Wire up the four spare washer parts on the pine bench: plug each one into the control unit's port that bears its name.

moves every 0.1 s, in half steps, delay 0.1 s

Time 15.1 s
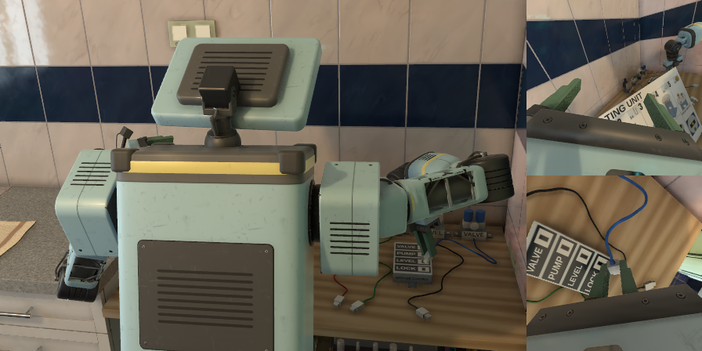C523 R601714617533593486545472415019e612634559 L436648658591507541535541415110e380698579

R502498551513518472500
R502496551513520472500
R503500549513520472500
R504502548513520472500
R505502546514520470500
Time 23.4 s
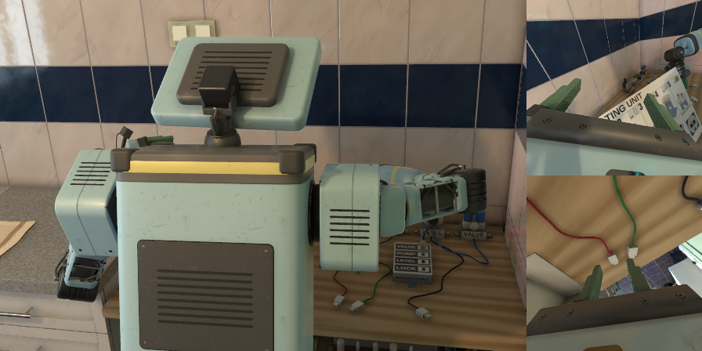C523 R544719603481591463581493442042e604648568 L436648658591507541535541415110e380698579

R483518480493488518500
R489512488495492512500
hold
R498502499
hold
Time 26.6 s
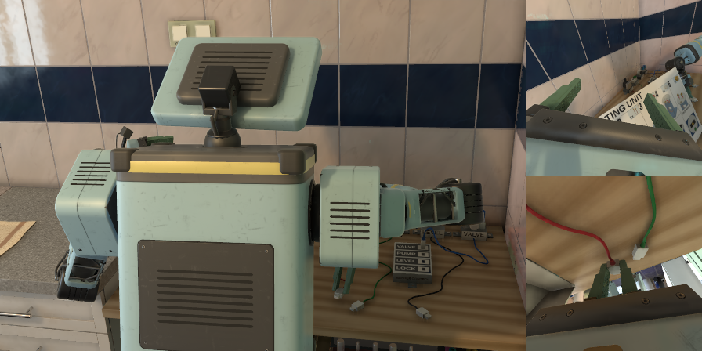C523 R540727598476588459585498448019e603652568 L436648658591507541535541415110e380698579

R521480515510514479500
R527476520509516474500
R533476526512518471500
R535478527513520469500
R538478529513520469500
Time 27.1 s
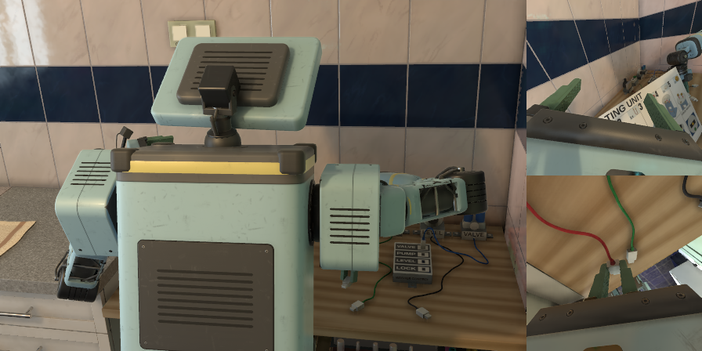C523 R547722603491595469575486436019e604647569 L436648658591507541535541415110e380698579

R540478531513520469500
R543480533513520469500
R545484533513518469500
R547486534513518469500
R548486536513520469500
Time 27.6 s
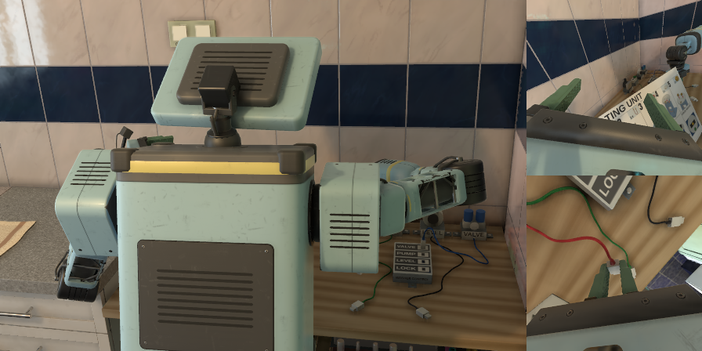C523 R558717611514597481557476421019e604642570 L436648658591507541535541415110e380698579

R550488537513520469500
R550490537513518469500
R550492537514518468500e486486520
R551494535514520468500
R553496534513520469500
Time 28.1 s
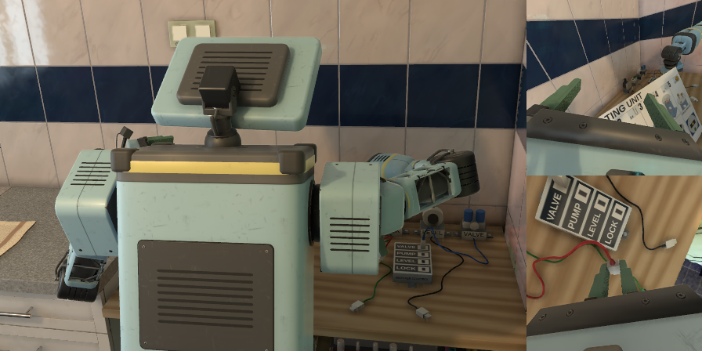C523 R573714622542590488531474409019e600638576 L436648658591507541535540415110e380698579

R551496535514518470500
R551500533513518469500
R550502531513520469500
R550504531513520469500
R549506528513518469500
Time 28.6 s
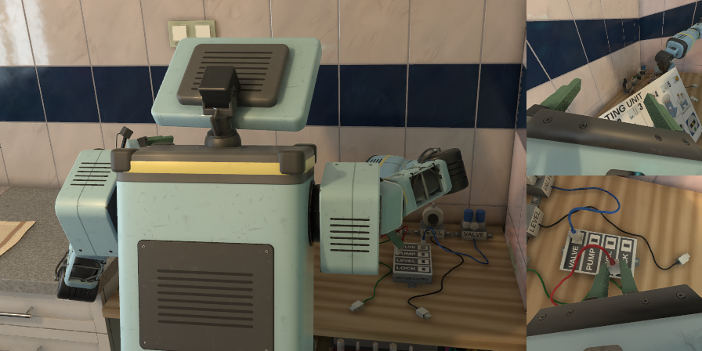C523 R586714630561578489509479403019e596639580 L436648658591507541535541415110e380698579

R548508527513518469500
R546510523514518470500
R543512520514518470500
R540514518513518472500
R531514516511516475500
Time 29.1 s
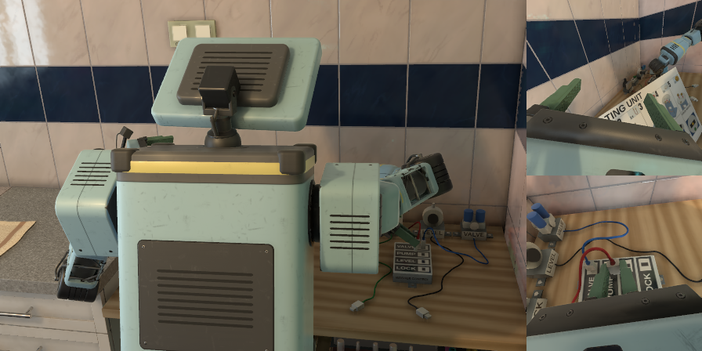C523 R599717637580558485486493401019e586646587 L436648658591507541535541415110e380698579

R522510511508512481500
R515506504505506488500
R509502502502502494500
hold
hold
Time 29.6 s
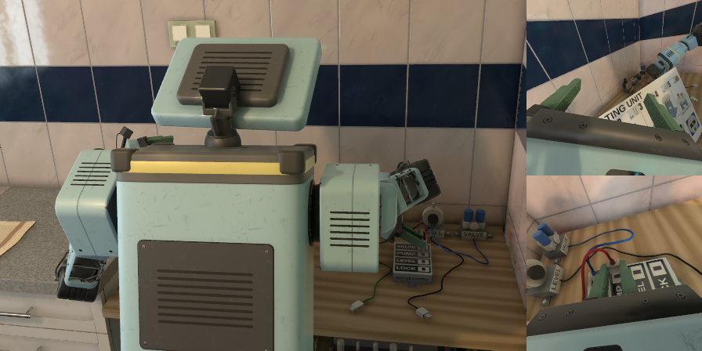C523 R603718639585550482480499402019e582649589 L436648658591507541535541415110e380698579

hold
R496502502
R493506502
R494510500
R500510500500502500500
R506510500
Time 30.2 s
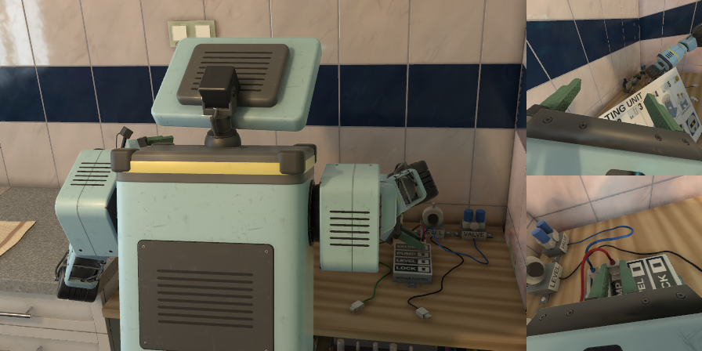C523 R602720639585550482480499402019e581651589 L436648658591507541535541415110e380698579

R506510500
R501512498
R500510500
R500508500
hold
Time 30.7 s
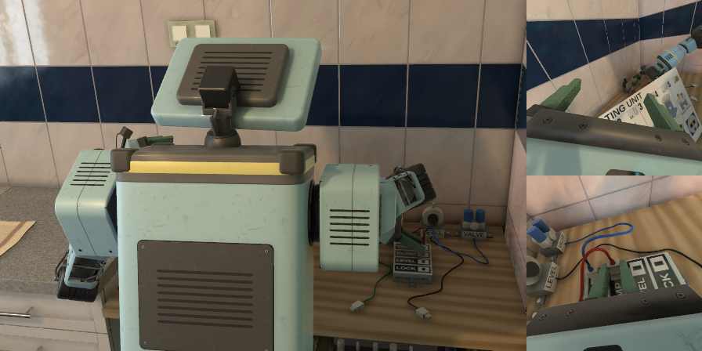C523 R603722639585550482479499402019e580652589 L436648658591507541535541415110e380698579

R500504500
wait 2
R500510500
R500516500
R500518500
R500518500
R500514500
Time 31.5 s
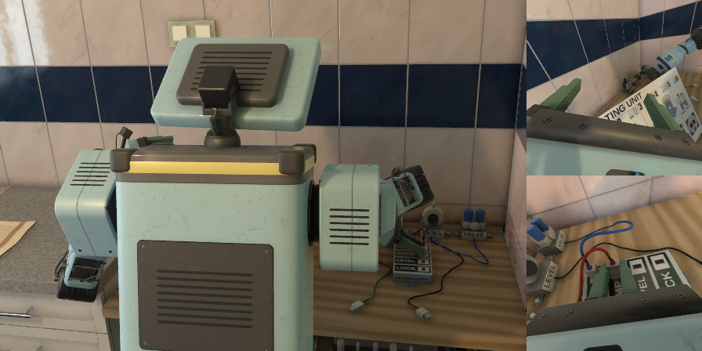C523 R602723639585549482479500402019e579654590 L436648657591507541535541415110e380698579

hold
hold
R500518500
R500520500
hold
hold
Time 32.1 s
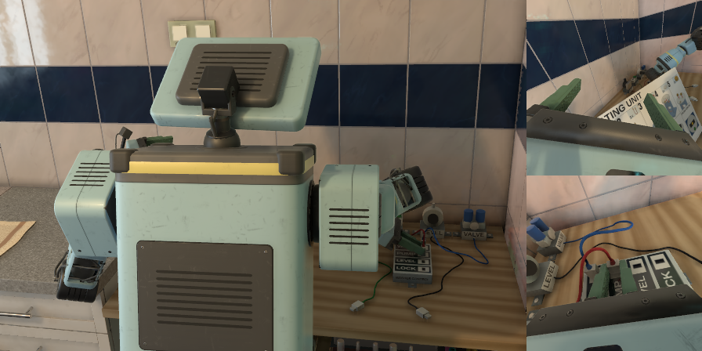C523 R602723639585549481479500402019e578654590 L435648657591507541535541415110e380698579

R500510500
R500500500500498506500
R500498500
hold
hold
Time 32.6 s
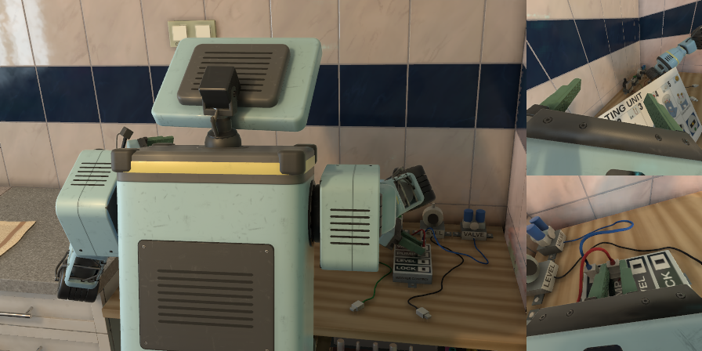C523 R603723639585550482480499402019e580653589 L436648658591507541535540415110e380698579

hold
R498500499
R497502500500500500511
hold
hold
R501502498
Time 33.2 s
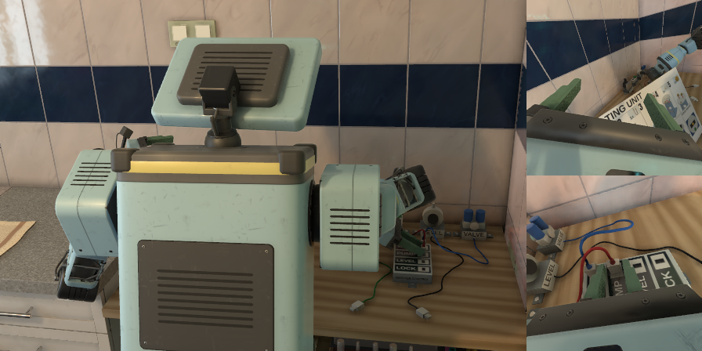C523 R602723639584551482480499402030e580653589 L436648658591507541535541415110e380698579

R500502500
R493496502499500504500
R483490504501500508500
R473482504501498514500
R467480501497494519500
R470478498492488519500e521468494
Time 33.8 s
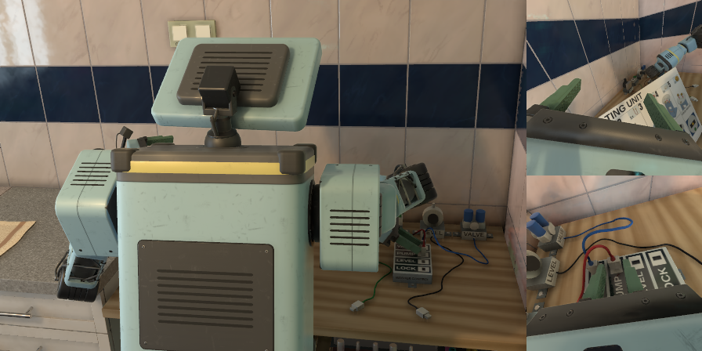C523 R599722640581556483480498402030e581651589 L436648658591507541535541415110e380698579

R474478494486480520500e522466492
R479482488482476519500
R483484486479474516500
R487486481477472515500
R488484480479472516512
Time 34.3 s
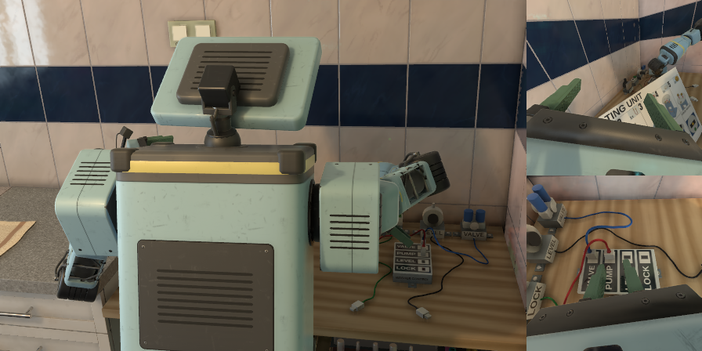C523 R592716637573568489503481402030e589642585 L436648658591507541535541415110e380698579

R489486475479472516500
R491488474479472516500
R492488472479472516500
R492490472479472516500
R492492469477472518500
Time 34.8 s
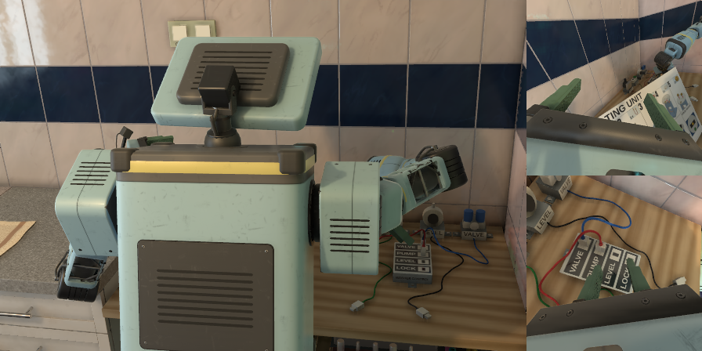C523 R589712630564576493532465412042e597636579 L436648658591507541535541415110e380698579

R494492466476472516500
R496494465477474515500
R496496465479474516500
R497496463479472516500
R498496462479472516500
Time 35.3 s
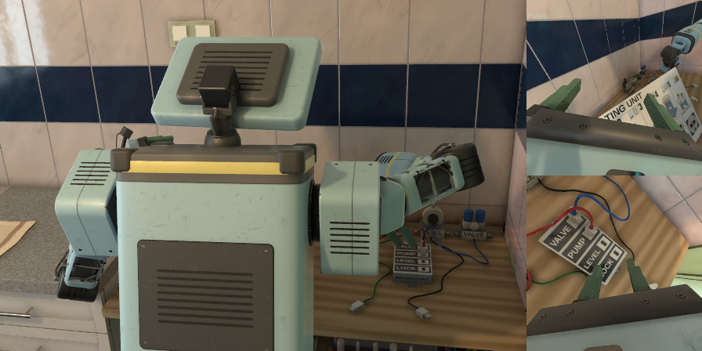C523 R588710621554584491558455432042e604633571 L436648658591507541535541415110e380698579

R498498462479472516500
R498500462479472516500
R499502460479472516500e518490473
R499504460477472515500
R499504460477472515500
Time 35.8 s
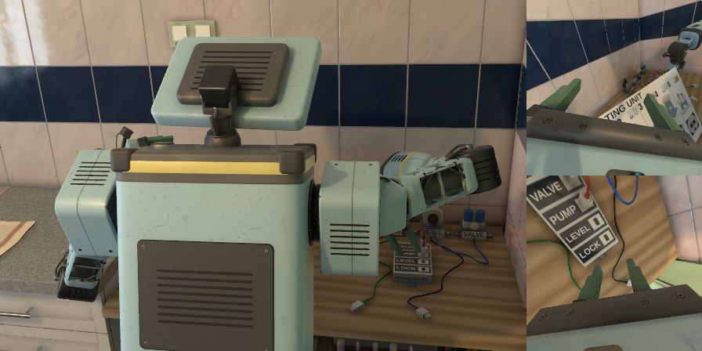C523 R587710610544589487580454460042e609631563 L436648658591507541535541415110e380698579

R499506460479472516500
R501506462479474516500
R501508462479474516500
R501512462477472518500
R501512462479472516500
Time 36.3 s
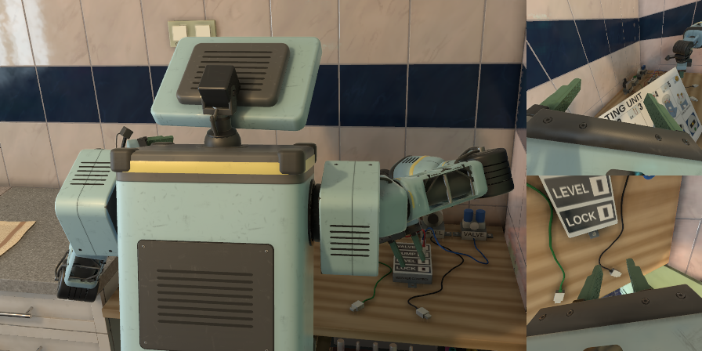C523 R587712600535591479592463491042e613632556 L436648658591507541535541415110e380698579

R501514464477472515500
R500516466477472515500
R500518466479472516500
R501518467479472516500
R500520469479472516500
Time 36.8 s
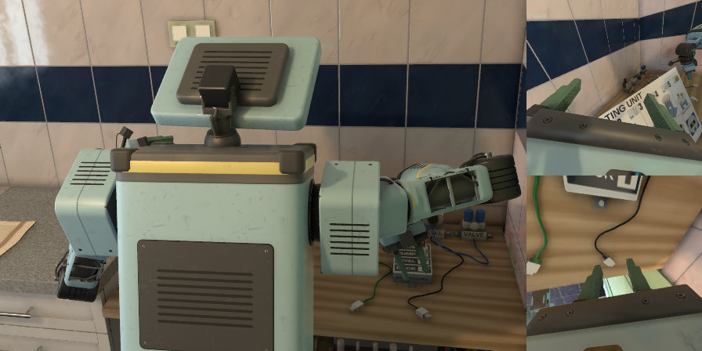C523 R587716591529591469595476519042e615633553 L436648658591507541535541415110e380698579

R500522472479472516500
R499522476480474514500e496504507
R498520480481478513500
R499514486487484510500
R499510489492490506500
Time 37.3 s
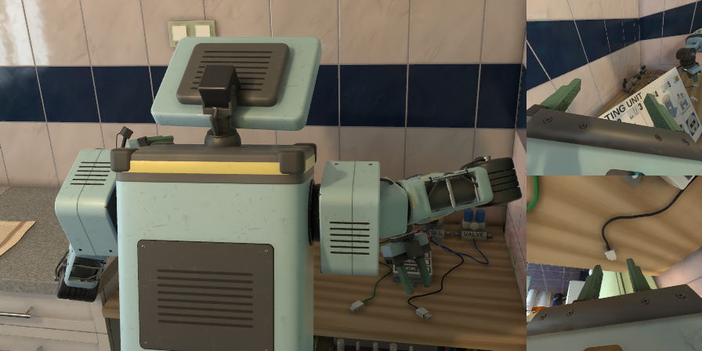C523 R587721584525588459589495545042e614635554 L436648658591507541535541415110e380698579

R500506494496494502500
R500502497499498502500
hold
hold
R501508498500500500489
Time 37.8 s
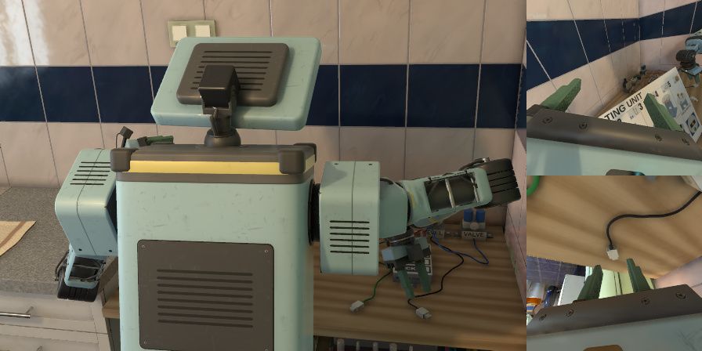C523 R587723582525587457587500550042e614636554 L436648658591507541535541415110e380698579

R504516495
R505528494
R505536491
R505536491
R505532491
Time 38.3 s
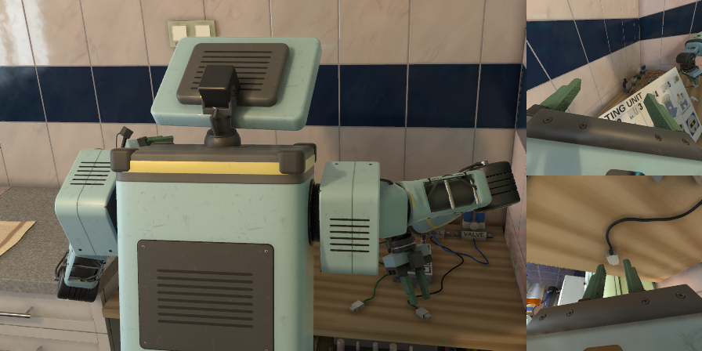C523 R588729581525587456587500550031e614639554 L436648658591507541535541415110e380698579

R504524495
R501516496
hold
R500502500
R500500500500500500469
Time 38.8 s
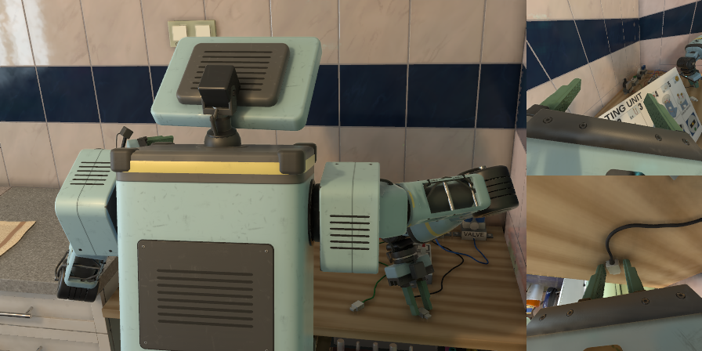C523 R589734580525587457587500550031e614641554 L436648658591507541535541415110e380698579

hold
hold
hold
R500498500
R500490500
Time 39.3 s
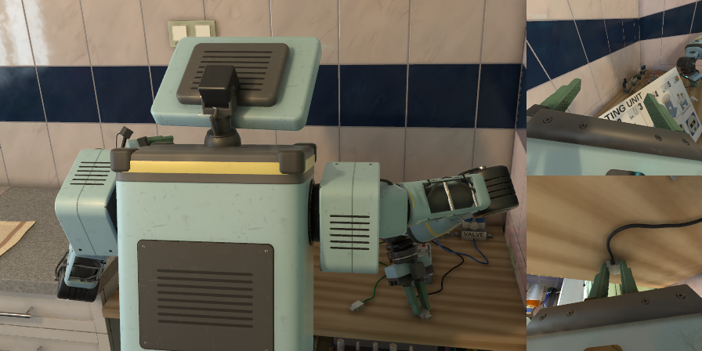C523 R589733580525587457587500550019e614641554 L436648658591507541535541415110e380698579

R500480500
R500474500
R500476500
R500486500
R500494500
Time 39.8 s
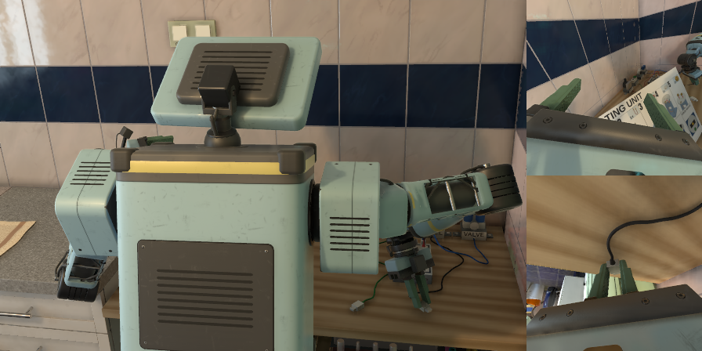C523 R589728580525587457587500550019e615639552 L436648658591507541535541415110e380698579

hold
hold
R500498503503502497500
R500494506507506495500
R502490510512512492500
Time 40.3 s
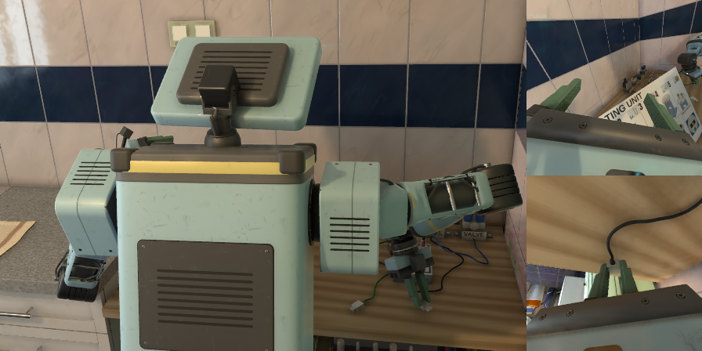C523 R589728580525587458587498549019e615638552 L436648658591507541535541415110e380698579

R502486513515518489500
R503482515517522486500e504486495
R503480518521526484500
R503480521523526482500
R503480524523524482500
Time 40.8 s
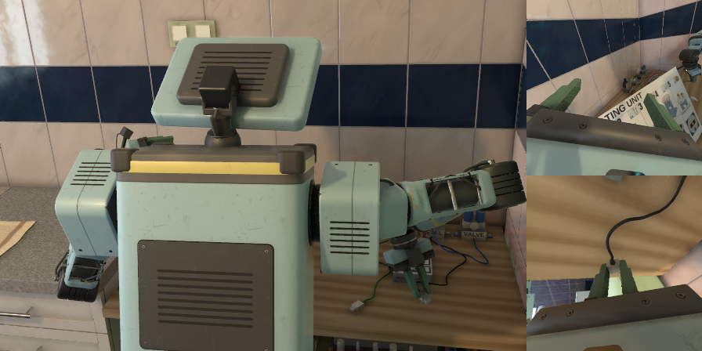C523 R589723585529590468594479527019e616636550 L436648658591507541535541415110e380698579

R505484525521524484500
R504484527523526485500
R502484528524526484500
R504486527523526482500
R502486528521524484500
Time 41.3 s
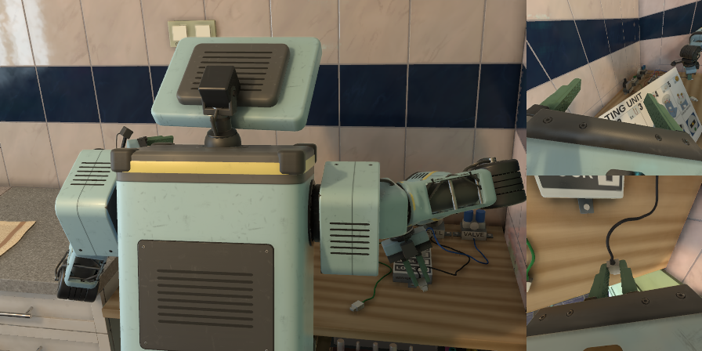C523 R590719592537591480592462498019e616635551 L436648658591507541535541415110e380698579

R504486529521524484500
R505488531521526484500
R505490531521526484500
R504490529523524482500e489494522
R505490531523524482500
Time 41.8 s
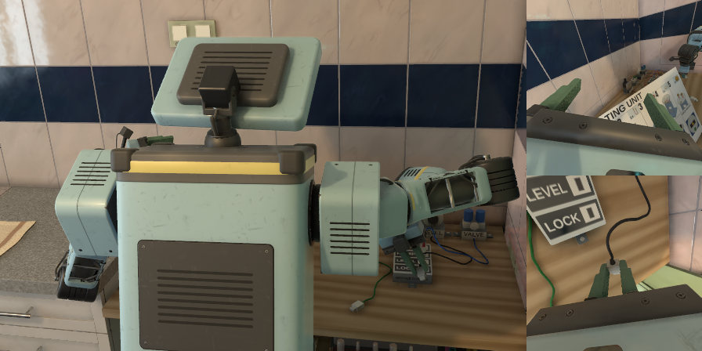C523 R592715600547587488582452469019e613634556 L436648658591507541535541415110e380698579

R504492532523524485500
R505496531521526484500
R505494531523526482500
R505494531523524482500
R507496532521524484500
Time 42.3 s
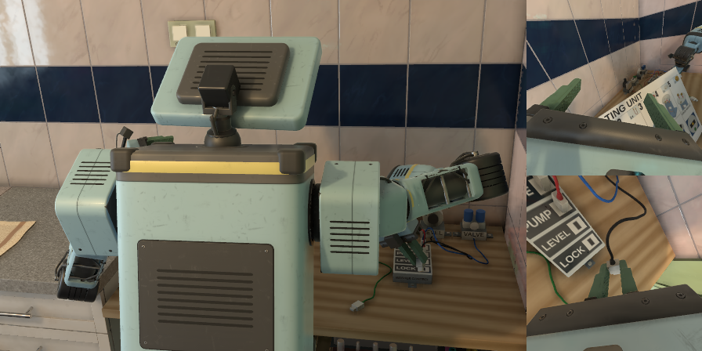C523 R593714608558581493563450441019e610635562 L436648658591507541535541415110e380698579

R505498531523524485500
R507498529523526485500
R507498529523526482500
R505500528523526482500
R505502528521524484500
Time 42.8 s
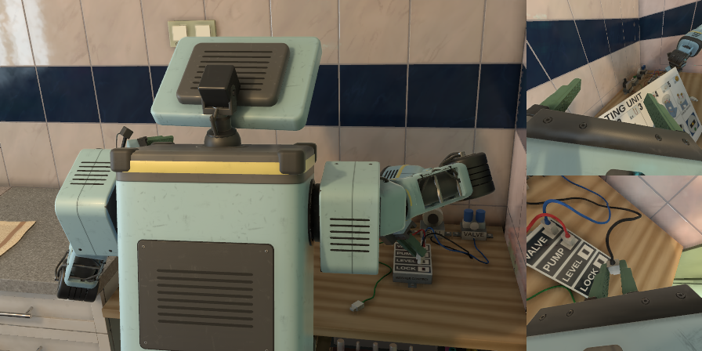C523 R595713616568574495542456421019e606638568 L436648658591507541535541415110e380698579

R508502528521524484500
R508504525521524484500e476510529
R508506522523524482500
R509506523524526484500
R508508522523526485500
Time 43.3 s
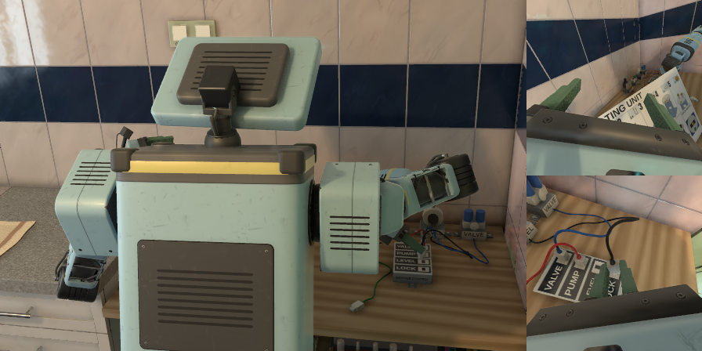C523 R597714622577564492516470406019e600641575 L436648658591507541535541415110e380698579

R509510521521524484500
R509512518521524484500
R508512515521524484500
R508512515520522486500
R508510512519520487500
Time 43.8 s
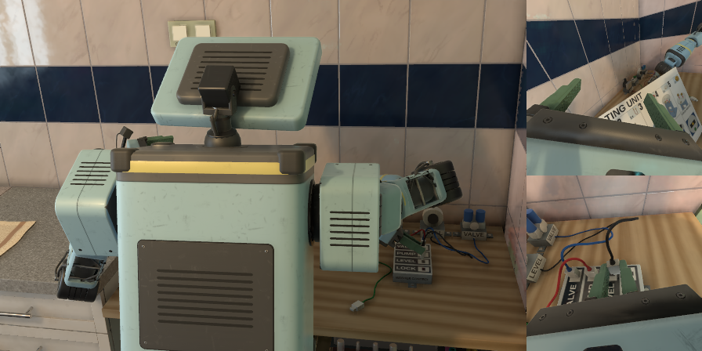C523 R599717627583554486490489401019e593647581 L436648658591507541535541415110e380698579

R506508508513516490500
R503506505508510494500
hold
R500500500
R500500500500500500500
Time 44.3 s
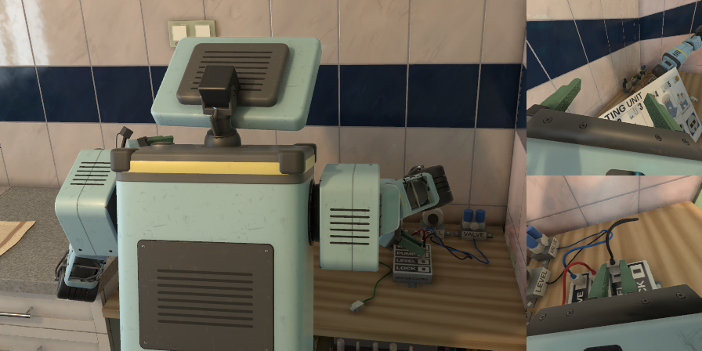C523 R600718629585550482480499402019e589651583 L436648658591507541535541415110e380698579

R500500500
hold
R497502500
R497506500
R499508502
R502510501
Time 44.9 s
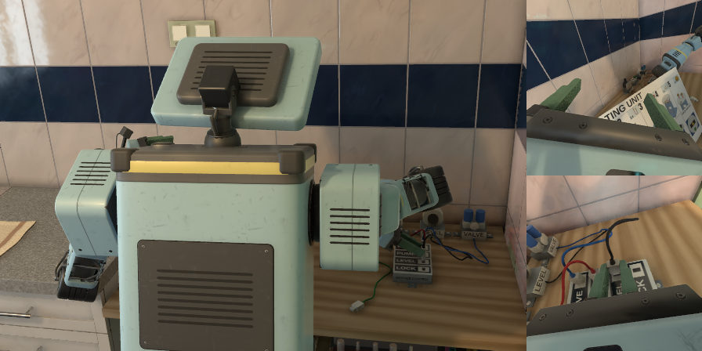C523 R600719629585550482480499402019e588651584 L436648658591507541535541415110e380698579

R503510500
R504510498
R503510500
R500510500
R500508500
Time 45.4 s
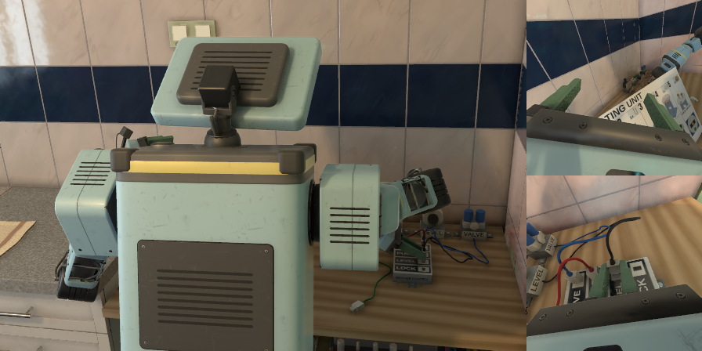C523 R600722629585550482479499402019e587653584 L436648658591507541535541415110e380698579

hold
hold
R500510500
R500516500
R501520498
R501520498
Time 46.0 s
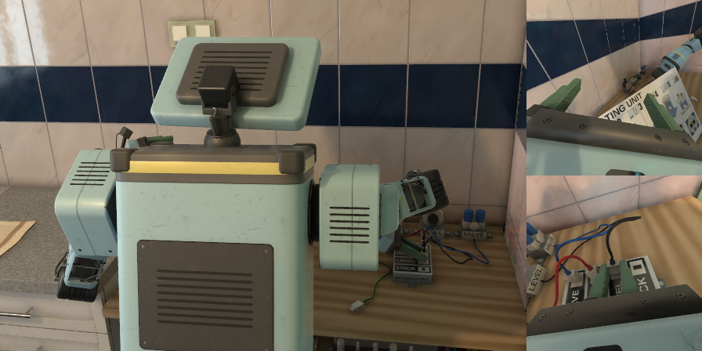C523 R600723629585549482479499402019e586654584 L435648657591507541535541415110e380698579

R501516498
hold
hold
R501518498
R503520500
hold
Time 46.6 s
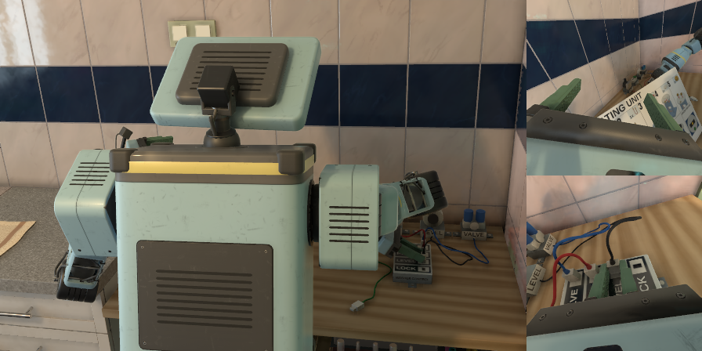C523 R600724629586548482479500402019e586655584 L435648657591507541535541415110e380698579

hold
hold
R503510500
R501500498
R501498498
hold
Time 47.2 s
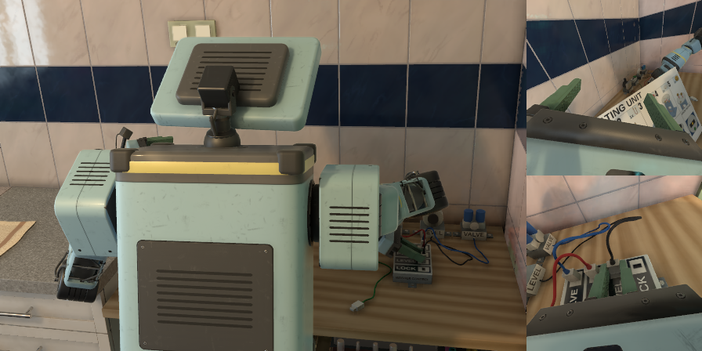C523 R600724629585549482480499402019e587654584 L436649658591507541535540415110e380698579

hold
hold
R500500500
R500502500498500499511
hold
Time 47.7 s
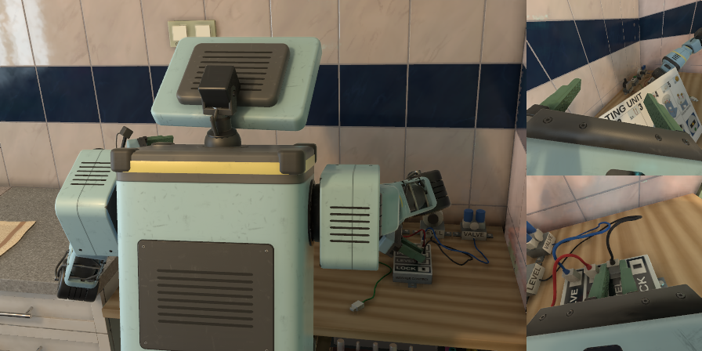C523 R601724629585550482480499402023e587654584 L436648658591507541535541416110e380698579

hold
hold
hold
R493498502502500504500
R485492503502500507500
R473484504501500514500
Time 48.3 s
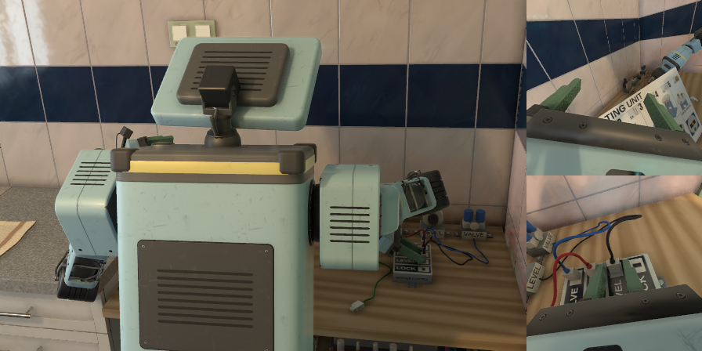C523 R599723630583552482480499402030e587653584 L436648658591507541535541415110e380698579

R466480503500498521500
R460476501498492527500
R457476495495488530500e526468488
R458476491494486532500
R460478485493484530512
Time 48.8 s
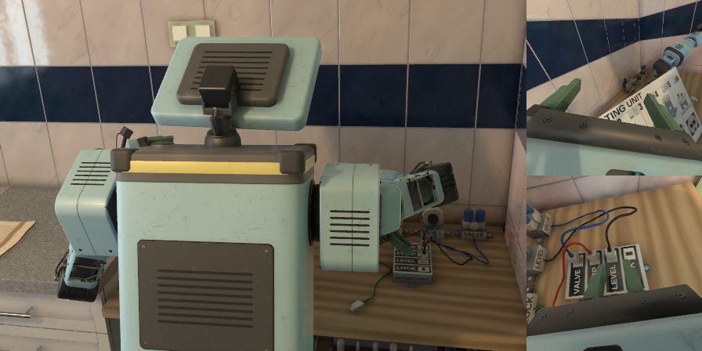C523 R590717629571569486487494401030e592648582 L436648658591507541535541415110e380698579

R463482479491484532500
R462484476491484532500
R464484475491484532500
R464486472491484532500
R466490469491484532500
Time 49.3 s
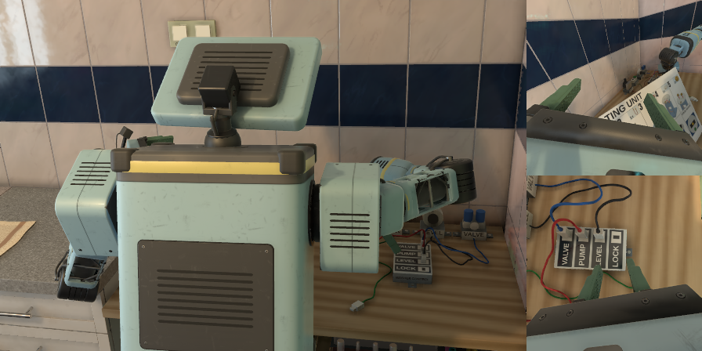C523 R578712622548587490507484402042e601642573 L436648658591507541535541415110e380698579

R466492466491484532500
R467496464490482533500
R466498463490482533500
R468500463491484532500
R468502463491484532500
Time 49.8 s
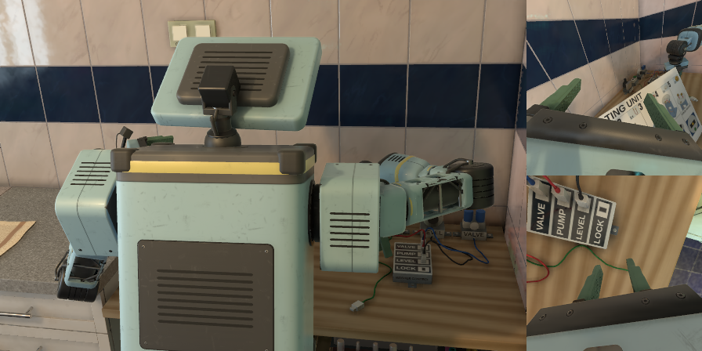C523 R570711614524596488526481405042e607642566 L436648658591507541535541415110e380698579

R470504461491484532500
R470508461491484532500
R471510463491484532500
R473514464490482533500e513502472
R473516467491482532500
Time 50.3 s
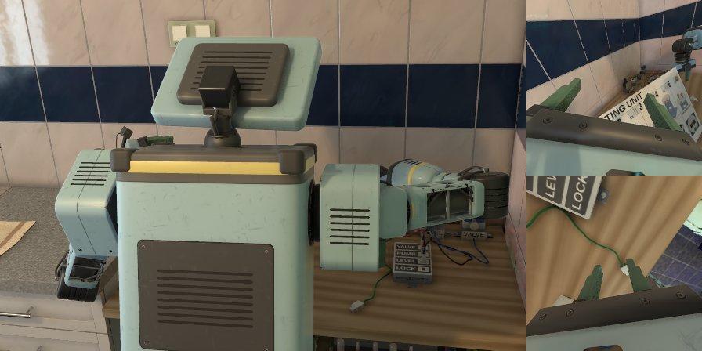C523 R561713603495598481548485413042e613643556 L436648658591507541535541415110e380698579

R475520468491484532500
R473526467491484532500
R476526469491484532500
R479526475493484530500
R482524477494486526500
